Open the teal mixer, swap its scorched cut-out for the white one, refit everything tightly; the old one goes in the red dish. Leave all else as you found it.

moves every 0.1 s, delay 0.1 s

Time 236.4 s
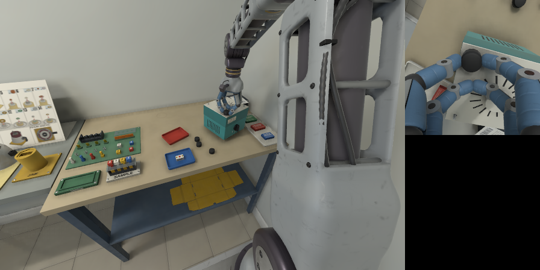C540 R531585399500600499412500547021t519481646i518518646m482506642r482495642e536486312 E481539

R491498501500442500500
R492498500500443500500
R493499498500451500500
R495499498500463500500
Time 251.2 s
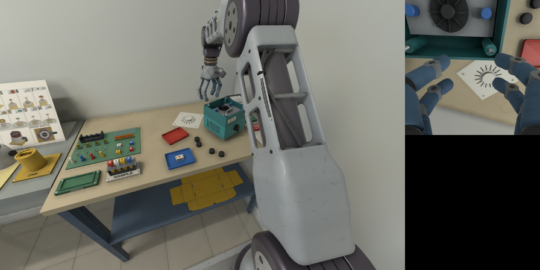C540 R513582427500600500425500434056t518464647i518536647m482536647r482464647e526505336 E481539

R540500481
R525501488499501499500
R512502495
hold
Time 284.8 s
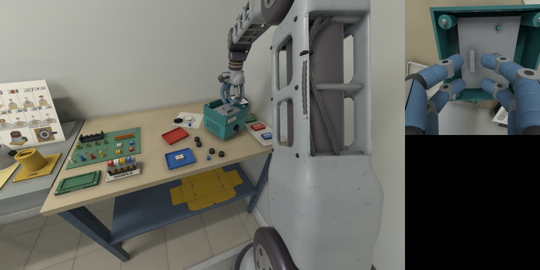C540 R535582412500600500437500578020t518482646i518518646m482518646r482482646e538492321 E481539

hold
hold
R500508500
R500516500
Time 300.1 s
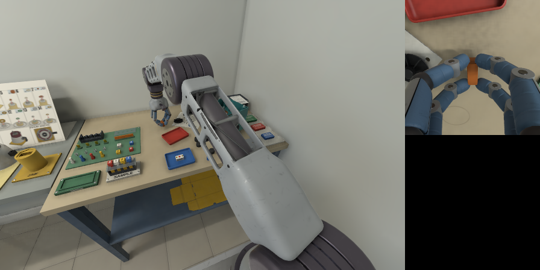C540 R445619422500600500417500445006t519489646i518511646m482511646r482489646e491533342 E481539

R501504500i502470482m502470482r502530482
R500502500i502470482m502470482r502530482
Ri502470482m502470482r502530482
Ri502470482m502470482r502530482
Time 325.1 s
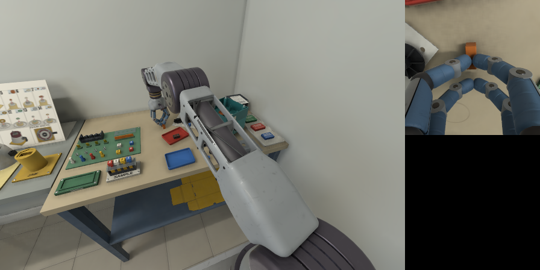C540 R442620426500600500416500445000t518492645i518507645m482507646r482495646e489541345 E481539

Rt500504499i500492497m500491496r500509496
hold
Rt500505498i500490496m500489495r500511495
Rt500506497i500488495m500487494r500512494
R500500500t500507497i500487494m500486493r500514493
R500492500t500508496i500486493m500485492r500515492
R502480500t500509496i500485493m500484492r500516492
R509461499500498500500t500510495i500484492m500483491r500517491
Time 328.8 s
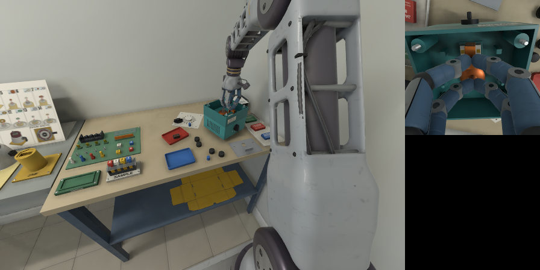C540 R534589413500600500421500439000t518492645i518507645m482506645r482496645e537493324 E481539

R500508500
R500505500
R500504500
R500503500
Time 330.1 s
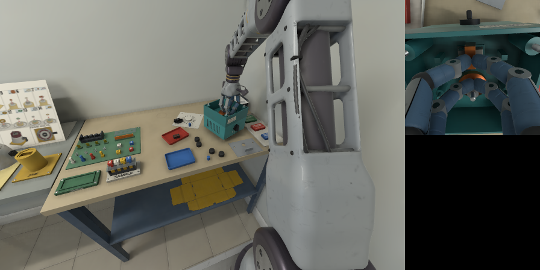C540 R534595413500600500421500439000t518492645i518507645m482506645r482496645e537495326 E481539

R500517500
hold
hold
R500509499
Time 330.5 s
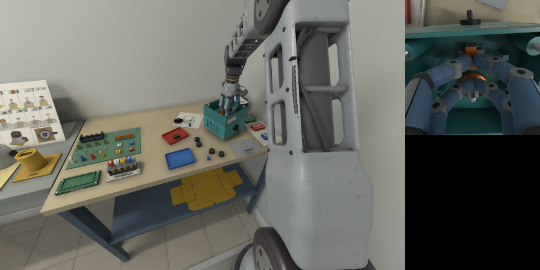C540 R534596413501600500421501439000t518493644i518508644m482506645r482496645e537495326 E481539

R500502499501500501500
R500499499
R500498499
hold
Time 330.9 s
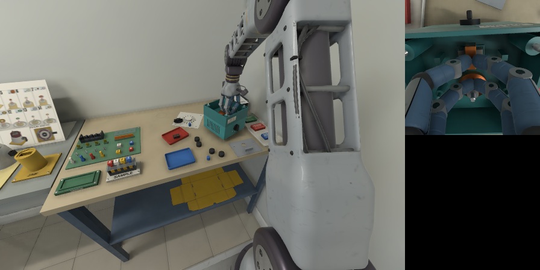C540 R534595413501600500421500439000t518492645i518507645m482506645r482496645e537495325 E481539

hold
Rt500513494i500480489m500480489r500520489
R500500500500501500500t500504497i500492495m500491495r500507495
Rt500495501i500505500m500505500r500492500
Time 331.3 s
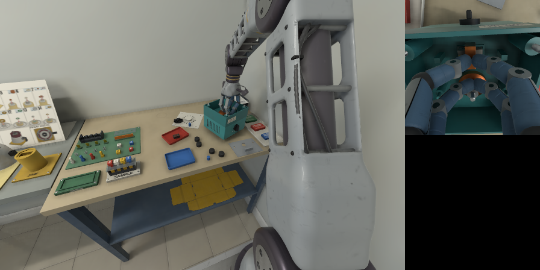C540 R534595413500600500421500439000t518492645i518507645m482506645r482496645e537494325 E481539

Rt500491501i500510501m500510501r500487501
Rt500490502i500512502
Rt500492502i500507502m500507501
R500499500t500498501i500503501
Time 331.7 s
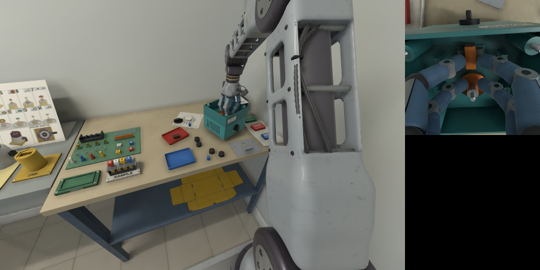C540 R534595413500600500420500440017t518483646i518516646m482515646r482485646e537495325 E481539

R500491500t500497500i500504500m500505500r500495500
R500481500t500496500i500505500m500506500r500494500
R500472500
R500468500500501500500
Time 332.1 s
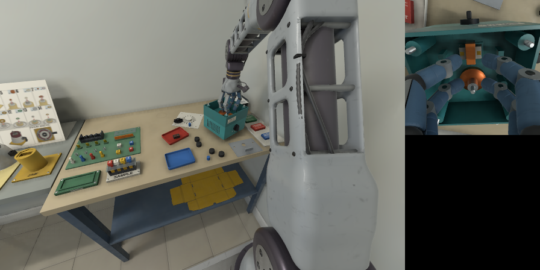C540 R534590413500600500420500440026t518479647i518521647m482521646r482479646e537494324 E481539

R501477499500508500500
R502490497500518500500
R508498487500532500500
R515499474500545500500
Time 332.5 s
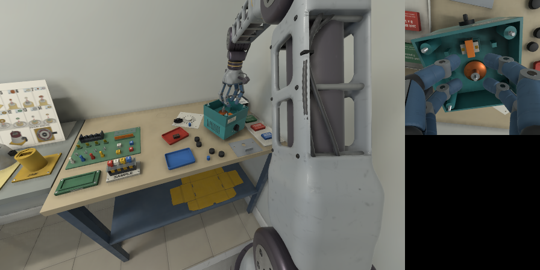C540 R535582411500600501410501456028t518478647i518522647m482522646r482477646e538491321 E481539

R522500462500552501500
R526501454500553501500
R529501450499553500500
R528505451499553500500
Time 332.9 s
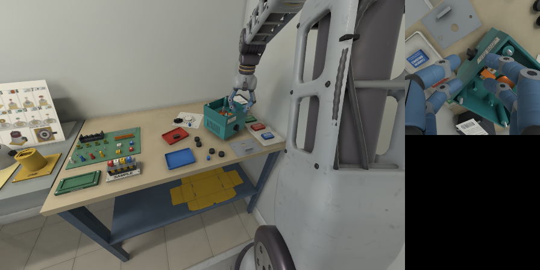C540 R545582394500600501405499530028t518478647i518522647m482522646r482477646e541484308 E481539

R525517456499552500500
R521531463499550500500
R514545477500541500500
R507553489500528500500
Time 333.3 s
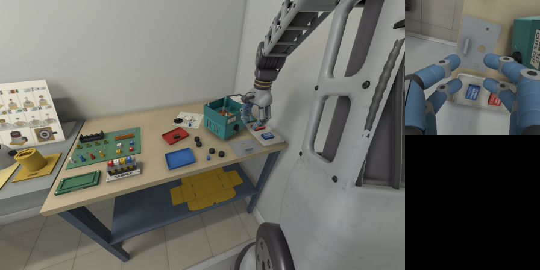C540 R555591377500600500451499587028t518478647i518522647m482522646r482477646e544478296 E481539

R502554496499514499500
R500547498500505499500
R499533500
R500519500
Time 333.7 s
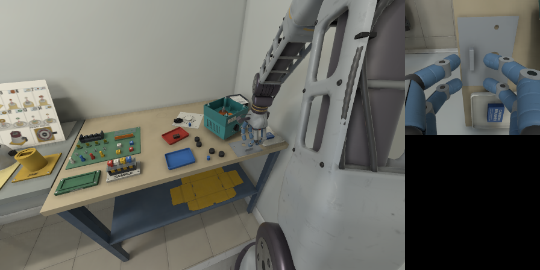C540 R556613375500600500468500595028t518478647i518522647m482522646r482477646e546483306 E481539

R500508500
hold
hold
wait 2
R501505500t500504500i500496500m500497500r500503500
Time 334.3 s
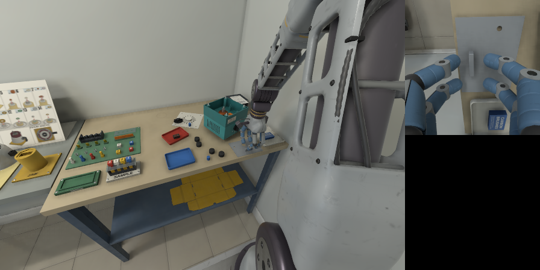C540 R556616375500600501468500595028t518478647i518522647m482522646r482477646e547484309 E481539

R501511500t500506500i500495500m500495500r500504500
R500514500t500506500i500495500r500504500
R500513500t500506500i500494500m500495500r500504500
R500510500t500506500i500494500m500495500r500504500
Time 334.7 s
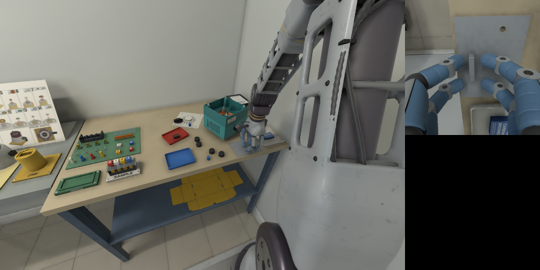C540 R556620375500600500468500595018t518484647i518517647m482518646r482481646e547486312 E481539

R500506500t500506500i500494500m500495500r500504500
R500503500t500506500i500494500m500495500r500504500
Rt500506500i500494500m500495500r500504500
Rt500500499i500499499m500495500r500504500
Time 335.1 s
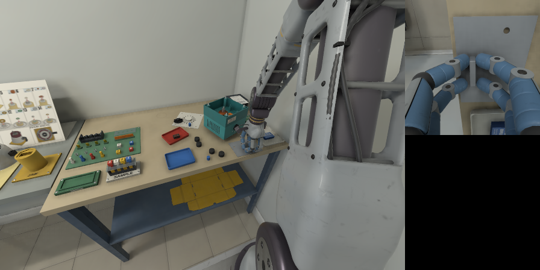C540 R556623375500600500468500595005t518490647i518511647m482512647r482486646e547487314 E481539

Rt500500499m500495500r500504500
Rm500501500r500504500
Rt500505498i500494498m500495498r500504498
Rt500513494i500481492m500482491r500516492
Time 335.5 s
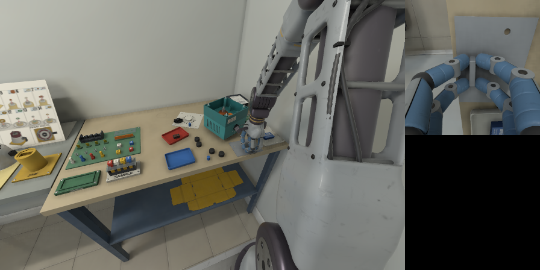C540 R556623375500600501468500595006t518490647i518512647m482511647r482489647e547487314 E481539

Rt500520489i500471484m500471483r500526485
Rt500522488i500468481m500469481r500529483
Ri500469482
Ri500470482
hold
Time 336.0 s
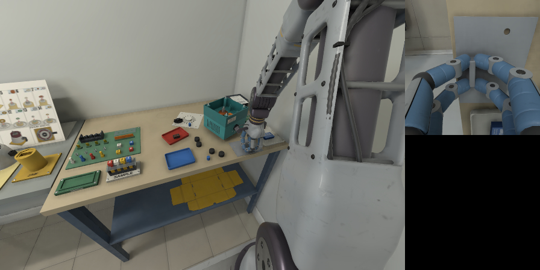C540 R556623375500600500468500595001t518492646i518509646m482508646r482490645e547487314 E481539

R500499500
R500491500
R500480500
R500464500499498500500
R500451500499496500500
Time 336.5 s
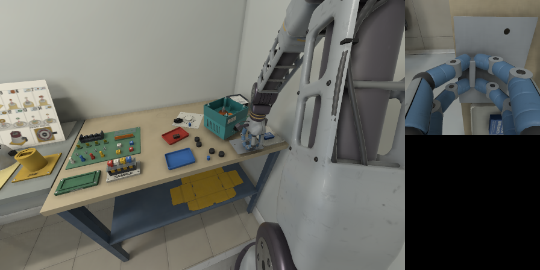C540 R556617375500600500468500595001t518492646i518509646m482508646r482490645e547485311 E481539

R500444500500493500500
R500443500500491501500
R500445500500488501500
R499451501500486500500
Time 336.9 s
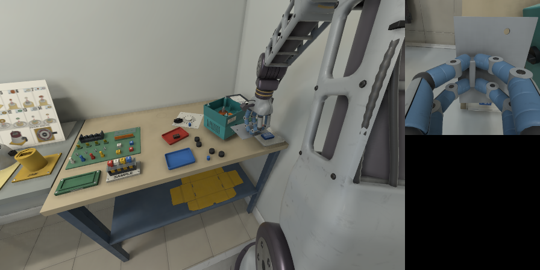C540 R556593375500600500457500590001t518492646i518509646m482508646r482490645e545479297 E481539

R496466507500486500500
R491482517499488500500
R483494531499491500500
R476499543500494500500
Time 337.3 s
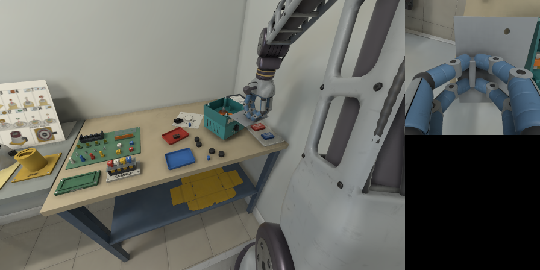C540 R553580380500600500441500580001t518492646i518509646m482508646r482490645e544477293 E481539

R473500549500497500500
R472500550500498500500
R473500548
R476500542501500500500
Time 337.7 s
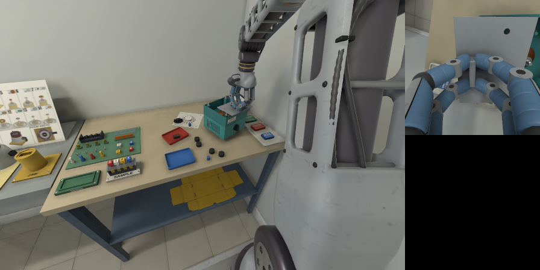C540 R542580401500600499436501577001t518492646i518509646m482508646r482490645e541484309 E481539

R484501530
R490502517
R496501508
hold
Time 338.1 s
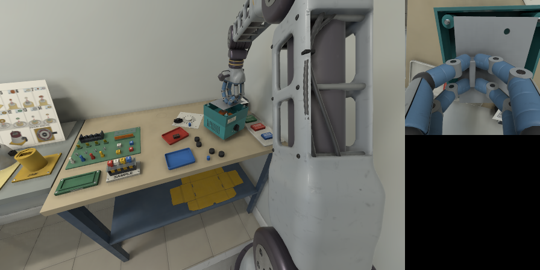C540 R535581412500600500437501577001t518492646i518509646m482508646r482490645e538491320 E481539

hold
hold
hold
R500507500500498500500
R500514500500497500500
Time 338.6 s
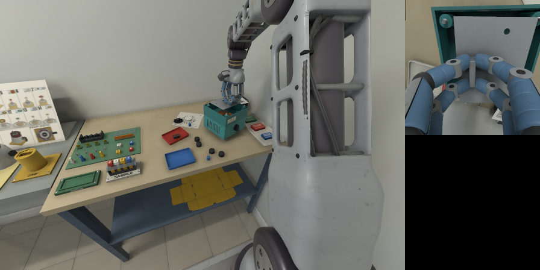C540 R535581412500600500437500577001t518492646i518509646m482508646r482490645e538491321 E481539

R500517500
R500515500
R500513500
R500510500
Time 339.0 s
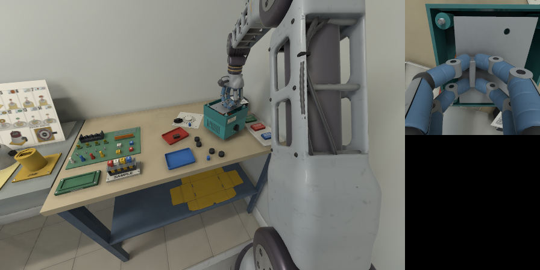C540 R535587412500600500435500576001t518492646i518509646m482508646r482490645e538493322 E481539

R500507500
R500506500
R500505500
R500505500
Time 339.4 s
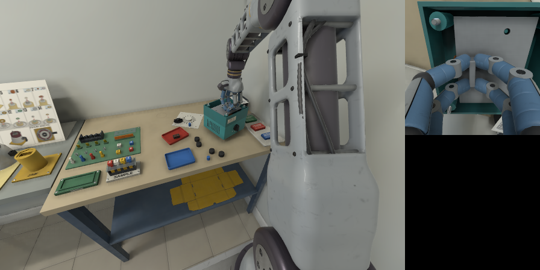C540 R535591412500600500435500576001t518492646i518509646m482508646r482490645e538493323 E481539

R500504500
hold
R500501500
hold
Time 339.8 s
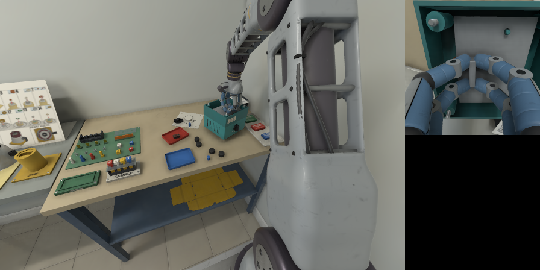C540 R535592412500600500435500576001t518492646i518509646m482508646r482490645e538494324 E481539

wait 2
Rt500511495i500484492m500484492r500515493
Rt500499500i500499500m500499500r500501500
Ri500501500m500501500r500499500
hold
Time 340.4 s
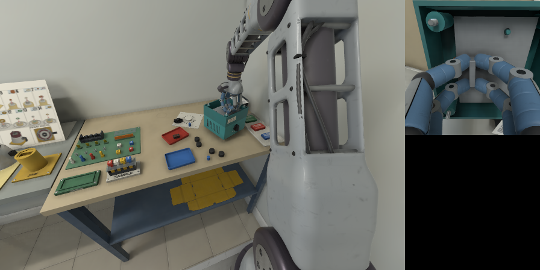C540 R535592412500600500435500576003t518491646i518510646m482509646r482490646e538494324 E481539

Rt500500499i500500499m500500499r500500499
Ri500500499m500500499r500500499
Rt500495500i500504500m500505500r500496500
Rt500491500i500508500m500509500r500491500
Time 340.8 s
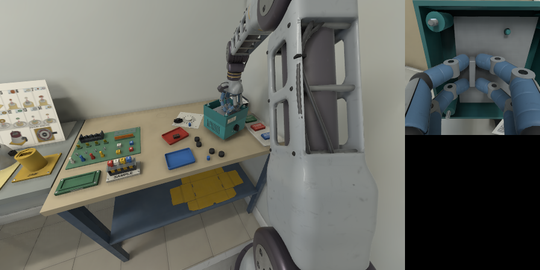C540 R535592412500600500435500576006t518489646i518512646m482511646r482488645e538494324 E481539

Rr500492501
Rt500496501r500496501
R500499500t500498501i500503501m500503501r500498501
R500490500t500496500i500505500m500505500r500496500
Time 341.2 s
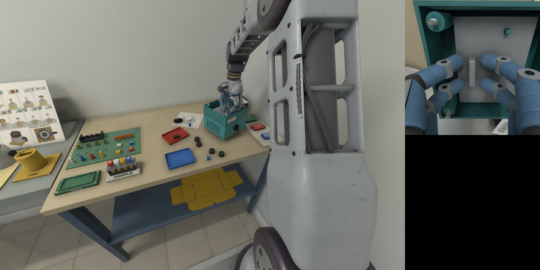C540 R535592412500600500435500576022t518480646i518519646m482519646r482480646e538494324 E481539

R500481500t500495499i500506500m500506500r500495500
R500475500t500496500m500505500
R500476499500502500500
R499484496500513500500
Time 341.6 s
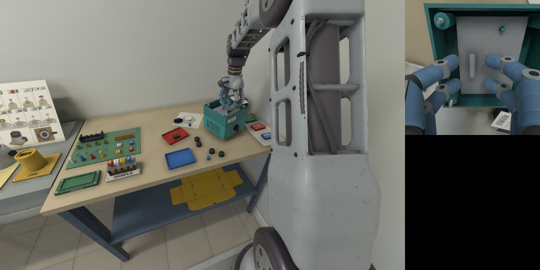C540 R535586412500600500435500576032t518476646i518524646m482524646r482476646e538492322 E481539

R496495490500526500500
R488500475500537500500
R481500460500544500500
R476500451500547500500
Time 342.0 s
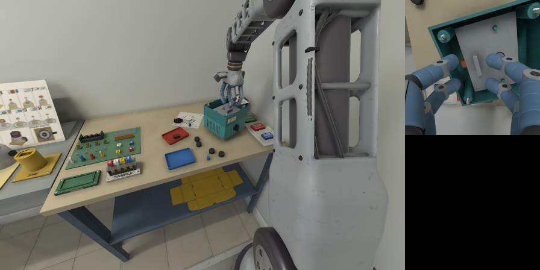C540 R533582407500600500464500593034t518475647i518525646m482525646r482475646e537488316 E481539

R475501447500548501500
R475501445500548501500
R475503446499547500500
R475515447499547500500
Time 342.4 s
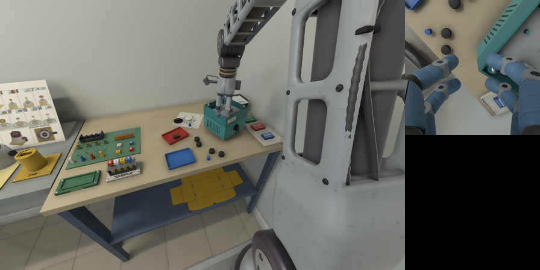C540 R522582385500600501533499594034t518475647i518525646m482525646r482475646e534479298 E481539

R476529449499546501500
R480543456499542501500
R484551464500536500500
R489553477500524500500
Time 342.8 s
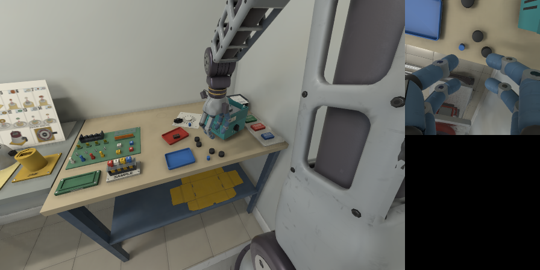C540 R512593364500600500584500554034t518475647i518525646m482525646r482475646e532476288 E481539

R494549488500513500500
R498537496
R500521499
R500509500500500501500
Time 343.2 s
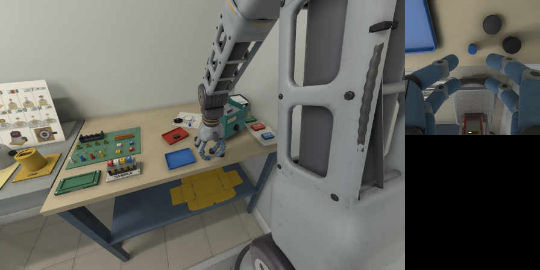C540 R509614357501600500595499532034t518475647i518525646m482525646r482475646e528479297 E481539

hold
hold
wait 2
R500499501
hold
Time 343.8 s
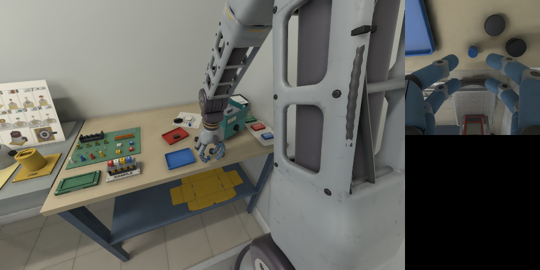C540 R509616357500600500595500532034t518475647i518525646m482525646r482475646e527480299 E481539

hold
hold
R500506500t500504500i500497500m500497500r500503500
R501513501t500505500i500496500m500496500r500505500
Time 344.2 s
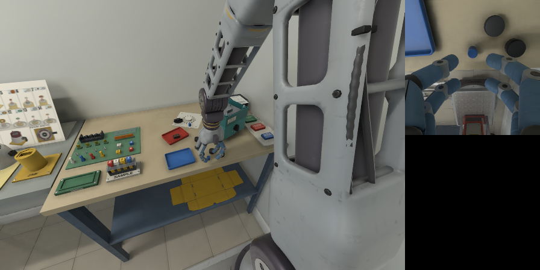C540 R509616357500600500595500532034t518475647i518525646m482525646r482475646e527480298 E481539

R501516501t500505500i500496500m500496500
R500514500t500505500i500496500m500496500r500505500
R499510500t500505500i500496500m500496500r500505500
R500507500t500505500i500496500m500496500r500505500
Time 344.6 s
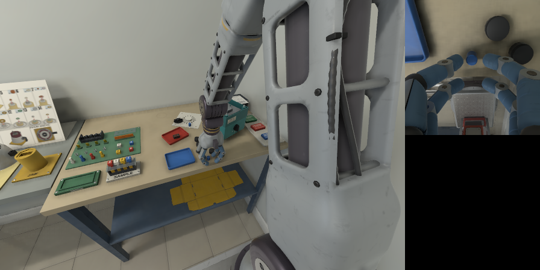C540 R509622357500600500595500532022t518482647i518521646m482520646r482481646e526482303 E481539

Rt500505500i500496500m500496500r500505500
Rt500505500i500496500m500496500r500505500
R500500500t500505500i500496500m500496500r500505500
Rt500501500i500501500m500496500r500505500
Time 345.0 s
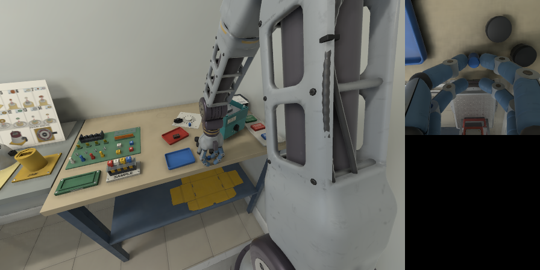C540 R509623357500600500595500532013t518488647i518517647m482516646r482487647e525483305 E481539

Rm500496500r500505500
Rm500496500r500505500
Rm500495500r500505500
Rm500495500r500504500
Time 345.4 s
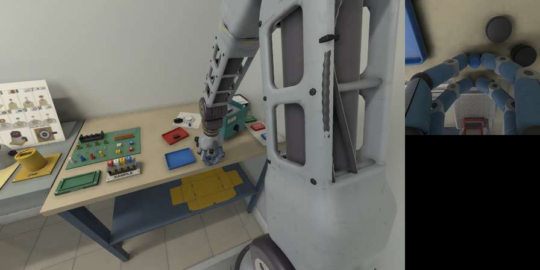C540 R509623357500600500595500532014t518488647i518518647m482511646r482492647e525483305 E481539

Rm500495500r500503500
Rm500495500
Rt500507497i500491497m500492496r500509495
Rt500514494i500482493m500483491r500519490
Rt500518491i500475489m500477486r500526485
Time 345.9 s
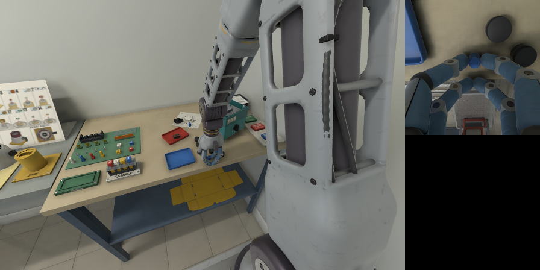C540 R509623357500600500595500532012t518489647i518517646m482507647r482494647e525483305 E481539

Rr500524486
R500498500t500516492
R500491500
R500480500500498500500
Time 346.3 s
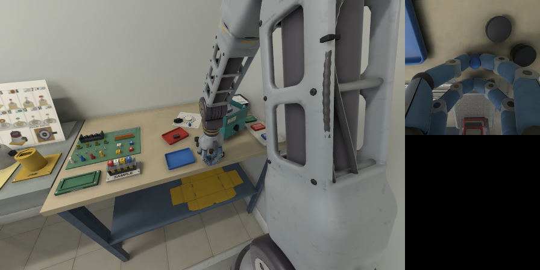C540 R509623357500600500595500532009t518491646i518516646m482506646r482496646e525483304 E481539

R500464501500487500500
R501451505500475500500
R504446517500466500500
R506447530500460499500
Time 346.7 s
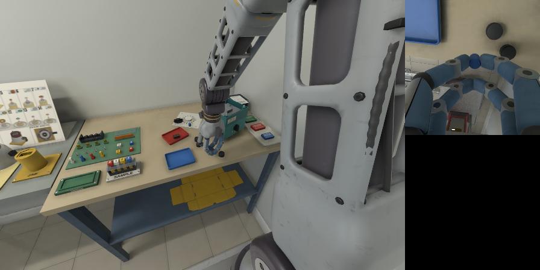C540 R509606359500600500584500555009t518491646i518516646m482506646r482496646e529478294 E481539

R508450540500459499500
R510455546499460500500
R511466552499458500500
R512478556500455500500
